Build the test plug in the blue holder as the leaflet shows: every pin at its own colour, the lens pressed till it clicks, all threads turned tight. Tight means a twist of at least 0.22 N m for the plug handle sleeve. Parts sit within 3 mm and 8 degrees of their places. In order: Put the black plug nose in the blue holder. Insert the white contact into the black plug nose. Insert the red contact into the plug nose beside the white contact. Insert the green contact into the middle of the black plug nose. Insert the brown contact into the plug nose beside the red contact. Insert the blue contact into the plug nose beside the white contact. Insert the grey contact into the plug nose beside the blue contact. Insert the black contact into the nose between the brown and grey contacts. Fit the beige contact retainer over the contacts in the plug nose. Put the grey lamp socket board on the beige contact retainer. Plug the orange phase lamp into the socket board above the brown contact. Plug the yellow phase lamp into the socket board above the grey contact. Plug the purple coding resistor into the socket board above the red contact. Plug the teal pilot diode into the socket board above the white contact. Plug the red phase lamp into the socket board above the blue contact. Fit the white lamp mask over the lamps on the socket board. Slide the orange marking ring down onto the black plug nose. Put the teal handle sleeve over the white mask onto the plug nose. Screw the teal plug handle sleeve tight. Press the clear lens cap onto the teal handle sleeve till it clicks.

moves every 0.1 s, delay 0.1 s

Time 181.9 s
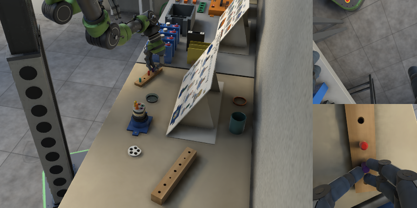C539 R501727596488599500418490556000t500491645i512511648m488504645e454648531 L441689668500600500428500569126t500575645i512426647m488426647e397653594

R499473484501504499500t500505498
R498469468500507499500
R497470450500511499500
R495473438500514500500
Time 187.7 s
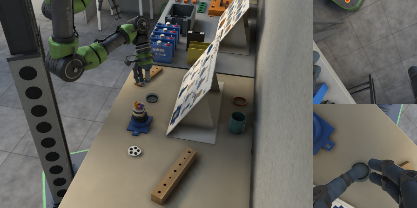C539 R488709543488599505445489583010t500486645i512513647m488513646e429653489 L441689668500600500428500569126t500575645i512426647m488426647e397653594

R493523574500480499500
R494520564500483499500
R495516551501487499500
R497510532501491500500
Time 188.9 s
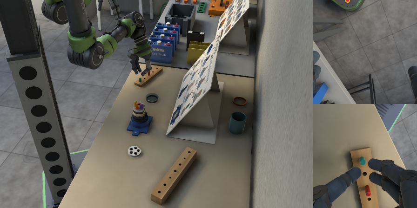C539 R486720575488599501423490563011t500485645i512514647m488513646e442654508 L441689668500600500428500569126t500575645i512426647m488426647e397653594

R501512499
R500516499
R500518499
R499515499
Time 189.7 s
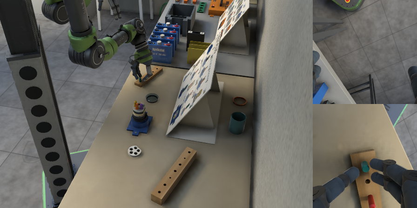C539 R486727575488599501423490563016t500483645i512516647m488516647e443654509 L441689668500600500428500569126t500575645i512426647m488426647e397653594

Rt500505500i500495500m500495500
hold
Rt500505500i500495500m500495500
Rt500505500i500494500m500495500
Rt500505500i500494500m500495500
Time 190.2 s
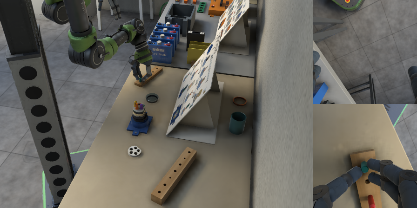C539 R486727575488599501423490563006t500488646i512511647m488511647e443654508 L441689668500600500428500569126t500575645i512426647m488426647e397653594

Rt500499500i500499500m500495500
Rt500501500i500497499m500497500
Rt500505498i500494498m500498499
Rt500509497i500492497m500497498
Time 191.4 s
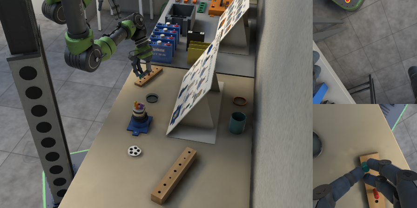C539 R487717568488599502424490564000t500491645i512511648m488504645e440655503 L441689668500600500428500569126t500575645i512426647m488426647e397653594

R505474432
R505476430500503499500
R504477430
R504477430499503499500
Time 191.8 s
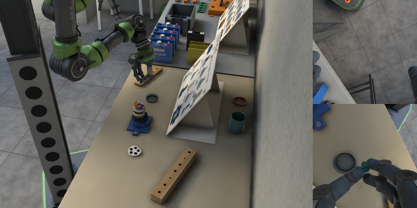C539 R489709546488599503426489566000t500491645i512511648m488503645e431654490 L441689668500600500428500569126t500575645i512426647m488426647e397653594

R504478430
R505479431499503500500
R505480431
R504482437499502500500
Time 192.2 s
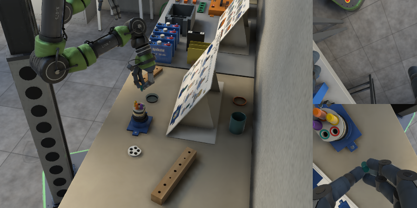C539 R490702524488599503428489568000t500491645i512511648m488503645e417650483 L441689668500600500428500569126t500575645i512426647m488426647e397653594

R503485448499502499500
R502490464
R501495479
R501498491
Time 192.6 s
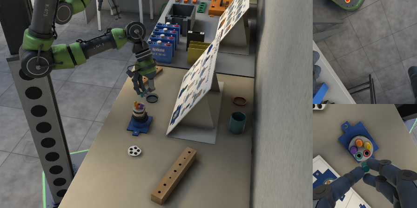C539 R491698508489599503429490570000t500491645i512511648m488503645e405647487 L441689668500600500428500569126t500575645i512426647m488426647e397653594

hold
hold
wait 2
Rt500505498i500490496
hold
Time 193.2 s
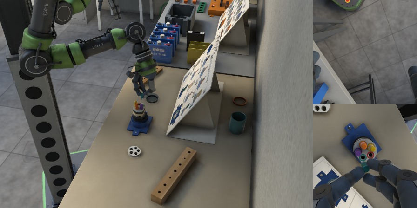C539 R492697506489599503429490570000t500491645i512511648m488503645e404647488 L441689668500600500428500569126t500575645i512426647m488426647e397653594

R500500500
hold
hold
R500505500500500502500
R500511500500500504500
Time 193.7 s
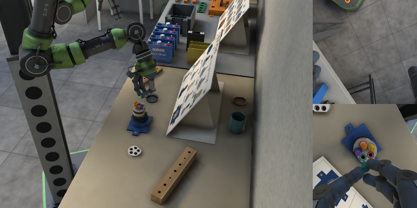C539 R492697506489599503429490570000t500491645i512511648m488503645e404647488 L441689668500600500428500569126t500575645i512426647m488426647e397653594

R500516500500500504500
R501519500500500503500
R500518500
R500516500
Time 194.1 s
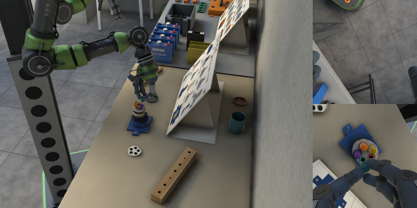C539 R492703506485599502430488570000t500491645i512511648m488503645e406648489 L441689668500600500428500569126t500575645i512426647m488426647e397653594

R499513500
R499510500
hold
hold
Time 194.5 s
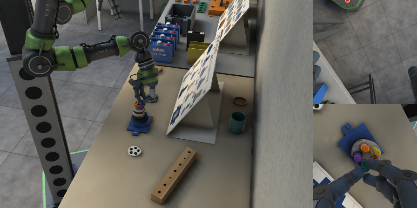C539 R492707507485599503430487570000t500491645i512511648m488503645e406648490 L441689668500600500428500569126t500575645i512426647m488426647e397653594

hold
hold
Rt500504499i500492497
Rt500501500i500497499
Rt500499500i500501500m500501500
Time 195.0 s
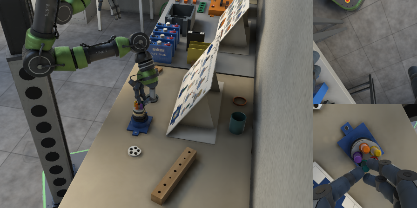C539 R492707507485599503430487570000t500491646i512511648m488503645e406648490 L441689668500600500428500569126t500575645i512426647m488426647e397653594

Rt500498499i500502500m500503500
Rt500497499i500503499m500504500
Rt500496499i500504499m500505500
Rt500497500
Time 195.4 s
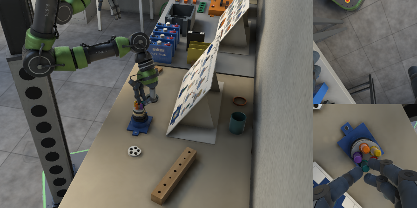C539 R492707507485599503430487570004t500488645i512513648m488506645e406648490 L441689668500600500428500569126t500575645i512426647m488426647e397653594

Ri500501500m500504501
R500499500i500499500m500504502
R500491500
R500482501i500498499m500503501
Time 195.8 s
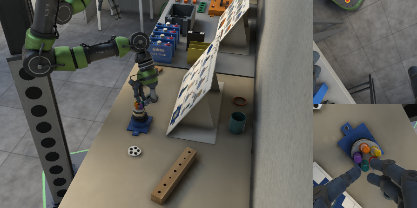C539 R492707507485599503430487570010t500485645i512515647m488510646e406648490 L441689668500600500428500569126t500575645i512426647m488426647e397653594

R500478509
R500481521502500499500
R501491539504500499500
R502501555506500498500
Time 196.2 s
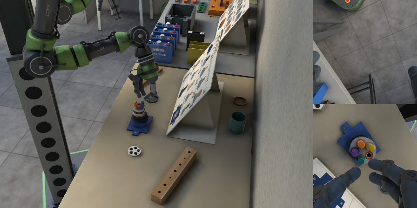C539 R492701509485599503430487570011t500485645i512513647m488513647e408648488 L441689668500600500428500569126t500575645i512426647m488426647e397653594

R503509566507501498500
R503513571507501498500
R503516572508501498500
R502517573508500498500
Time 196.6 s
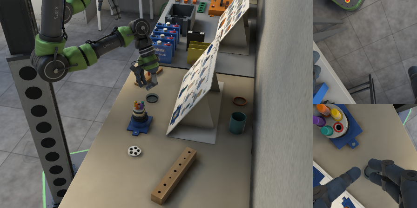C539 R493703528488599509430485569011t500485645i512513646m488513647e418651485 L441689668500600500428500569126t500575645i512426647m488426647e397653594

R502518573508500498500
R502519573507501497500
R502519573507501497500
R503519572507501498500
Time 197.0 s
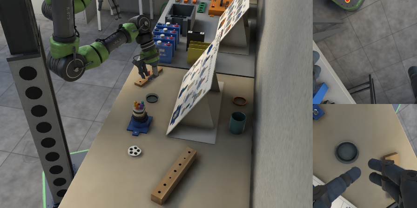C539 R494709552490598517429481568011t500485645i512513646m488513647e430654491 L441689668500600500428500569126t500575645i512426647m488426647e397653594

R503519572507500498500
R502519569507500498500
R501516559506500498500
R500512546505500499500
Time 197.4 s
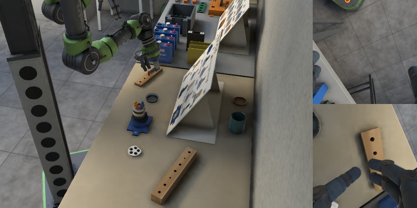C539 R496715576493597523429479567011t500485645i512513646m488513647e440655502 L441689668500600500428500569126t500575645i512426647m488426647e397653594

R500507528
hold
hold
hold
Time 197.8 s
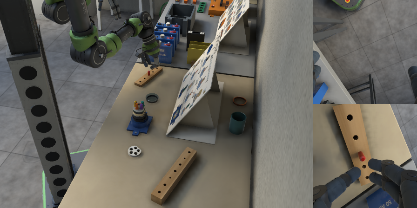C539 R496719588494596527429477567011t500485645i512513646m488513647e444654510 L441689668500600500428500569126t500575645i512426647m488426647e397653594

hold
hold
hold
hold
hold
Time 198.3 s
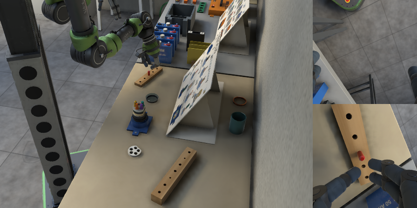C539 R496719588494596527429476566011t500485645i512513646m488513647e444654510 L441689668500600500428500569126t500575645i512426647m488426647e397653594

hold
R499507499t500497500i500503500m500503500
R498514499500501499500
R498521499t500498500
R498521499i500501500
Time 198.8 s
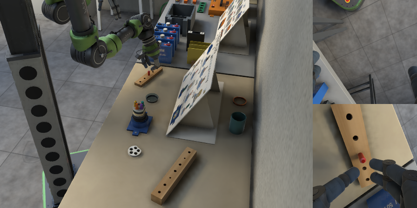C539 R496721588494596527429477567015t500483645i512516646m488515647e444654510 L441689668500600500428500569126t500575645i512426647m488426647e397653594

R499516499
hold
hold
hold
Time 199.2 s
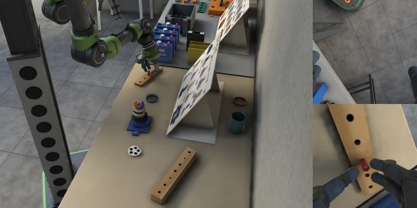C539 R496726588495596527429477567016t500483645i512516646m488516647e444654510 L441689668500600500428500569126t500575645i512426647m488426647e397653594

hold
Rt500504500i500496500m500496500
Rt500505500i500495500m500495500
Rm500495500
Rt500505500i500495500m500495500
Rt500505500i500495500m500495500
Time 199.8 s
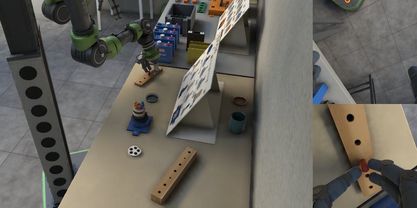C539 R496727588495596527429477567008t500487645i512512647m488512647e444654510 L441689668500600500428500569126t500575645i512426647m488426647e397653594

Rt500500501i500499500m500495500
Rt500499500m500495500
Rt500504498i500496498m500498499
Rt500508497i500493498m500497498
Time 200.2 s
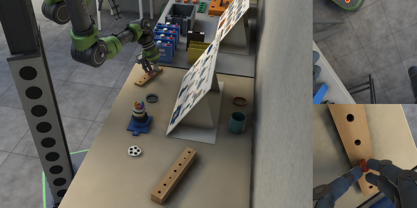C539 R496727588495596527429477567004t500488646i512511647m488507647e444654510 L441689668500600500428500569126t500575645i512426647m488426647e397653594

Rt500508497
R499498499i500493498
R499490499i500491497m500499499
R499481499501502500500
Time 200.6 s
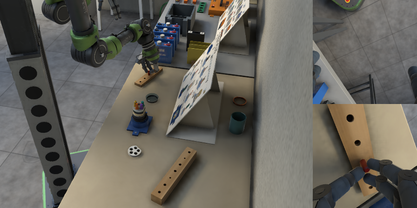C539 R496727588495596527429477567000t500491645i512512648m488504645e444654510 L441689668500600500428500569126t500575645i512426647m488426647e397653594

R498478498501509501500
R498480496501519503500
R497485494501529505500
R497490492502537506500
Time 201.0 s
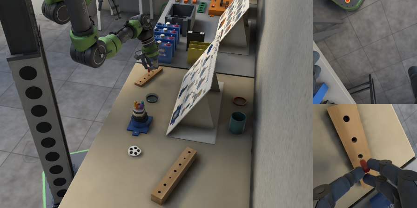C539 R496721588496596529436476573000t500491645i512511648m488503644e444654510 L441689668500600500428500569126t500575645i512426647m488426647e397653594

R496493492503542507500
R496496491504544507500
R496498491505544508500
R496500490506543508500
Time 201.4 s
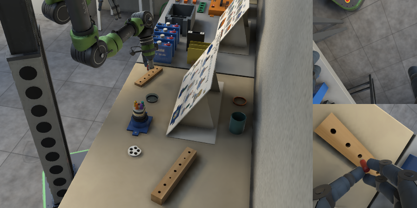C539 R495718586503595532474470592000t500491645i512511648m488503644e444654510 L441689668500600500428500569126t500575645i512426647m488426647e397653594

R497500490507543509500
R497501489507543510500
R497501489507543511500
R498500489506543512500
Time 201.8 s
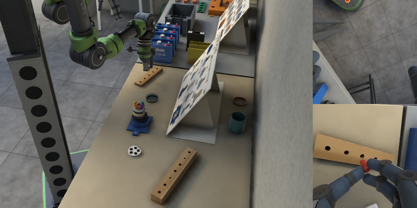C539 R494718583511593536523463590000t500491645i512511648m488503644e444654508 L441689668500600500428500569126t500575645i512426647m488426647e397653594

R499498488506543513500
R499498488505543515500
R499497487504542516500
R500495487502542516500
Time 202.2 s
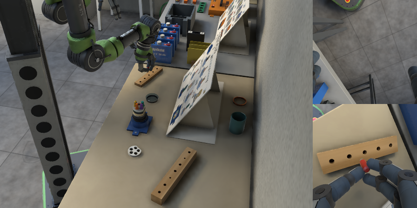C539 R494718579515592536566464565000t500491645i512511648m488503644e442654505 L441689668500600500428500569126t500575645i512426647m488426647e397653594

R501493486501542517500
R501492485500542517500
R501490485499541517500
R502489484497541517500
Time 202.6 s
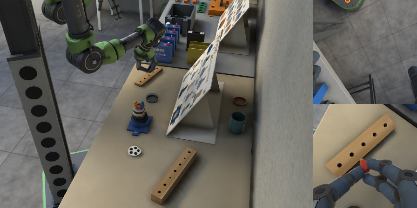C539 R494716575514594531594478526000t500491645i512511648m488503644e441655503 L441689668500600500428500569126t500575645i512426647m488426647e397653594

R503486484496541517500
R503485484495542517500t500504498i500490496
R503483484493542516500
R503482483492542515500
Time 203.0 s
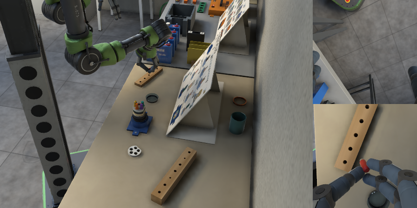C539 R495713570508597522598497481000t500491645i512511647m488503644e440655502 L441689668500600500428500569126t500575645i512426647m488426647e397653594

R504481483491542514500
R504480482490542513500
R504479482489542512500
R504478482488542511500
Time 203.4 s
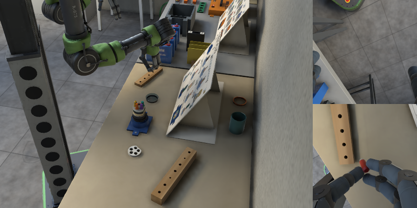C539 R497707565499599511578507438000t500490645i512511647m488503644e439655501 L441689668500600500428500569126t500575645i512426647m488426647e397653594

R504478483487542510500
R504478482486542509500
R504478482486542507500
R504478482485542505500
